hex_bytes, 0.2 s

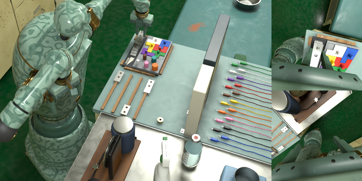R -233 1092 893, 0 100 0, -68 0 -74, 110. L 58 1299 1528, 0 100 0, 94 0 -34, 29. Base. Camera 1359, 2 75 66, 100 -2 0

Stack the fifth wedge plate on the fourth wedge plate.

8008008008008008000007FC7FD81E800800800FFE800800800
